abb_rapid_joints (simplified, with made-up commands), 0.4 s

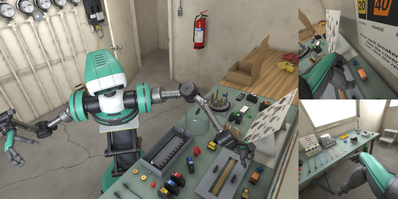R joints 16 59 47 115 -84 94 -137, 422 -375 242, 12 70 -71, 98 -18 -1, 96, tips 15 -12 123, 21 106 124, 4 106 125, -13 107 122, -28 104 102. L joints -36 122 30 64 76 -84 132, 542 665 108, 30 22 -93, 59 -81 0, 37, tips 15 -11 124, 16 -83 125, 6 -44 75, -10 -40 66, -21 -39 60. Torso joints 174. Base. Camera 1083 203 912, -82 3 -57, 9 99 -9
T_ROB_R: MoveAbsJ [16.0,59.1,47.2,115.2,-83.6,94.1,-137.4], v10, fine, tool0;
T_ROB_R: g_MoveTo 96.0;
T_ROB_R: Set_thumb [15.0,-12.1,123.1];
T_ROB_R: Set_index [21.1,105.7,124.2];
T_ROB_R: Set_middle [4.0,106.3,125.3];
T_ROB_R: Set_ring [-12.5,106.7,121.6];
T_ROB_R: Set_little [-28.1,104.4,102.2];
T_ROB_L: MoveAbsJ [-36.0,122.0,30.0,64.1,76.5,-83.7,132.0], v10, fine, tool0;
T_ROB_L: g_MoveTo 37.3;
T_ROB_L: Set_thumb [15.3,-10.8,124.0];
T_ROB_L: Set_index [15.5,-82.7,124.9];
T_ROB_L: Set_middle [6.1,-43.6,74.6];
T_ROB_L: Set_ring [-9.7,-40.3,66.1];
T_ROB_L: Set_little [-21.3,-38.9,59.7];
Set_torso [174.5];
Set_base [0.0,0.0,0.0];

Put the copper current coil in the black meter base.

T_ROB_R: MoveAbsJ [16.0,59.1,47.1,115.2,-83.7,94.0,-137.5], v10, fine, tool0;
T_ROB_R: Set_thumb [14.9,-12.0,123.1];
T_ROB_L: MoveAbsJ [-39.9,123.5,30.9,60.6,78.0,-81.8,131.9], v40, fine, tool0;
T_ROB_L: Set_thumb [15.3,-10.5,124.0];
T_ROB_L: Set_index [15.5,-82.9,124.9];
T_ROB_L: Set_middle [6.2,-43.6,74.7];
T_ROB_L: Set_ring [-9.7,-40.4,65.4];
T_ROB_L: Set_little [-21.0,-38.8,59.1];
Set_base [0.0,-0.1,0.0];
